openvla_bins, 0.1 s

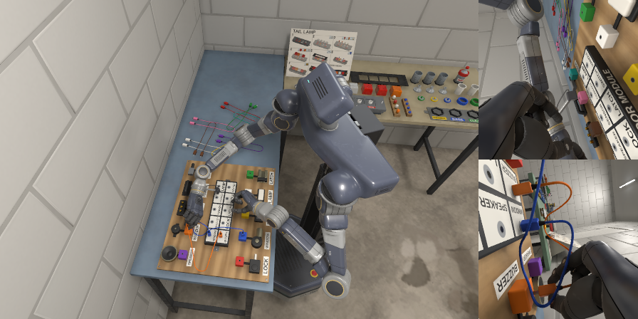R -224 286 1314, -54 82 16, 39 42 -82, 0, tips 12 35 124, 22 56 126, 7 45 63, -10 43 56, -22 42 51. L -22 196 1286, -81 35 48, 3 83 -55, 13, tips 15 -27 124, 15 -67 125, 7 -44 74, -10 -40 66, -21 -39 60. Base. Camera 1289, 0 -61 -79

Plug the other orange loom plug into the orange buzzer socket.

128 129 129 128 128 128 0 128 128 128 128 128 128 128 128 128 128 128 128 128 128 128 128 128 128 128 128 128 35 128 128 128 128 128 128 128 128 128 128 128 128 128 128 128 128 128 128
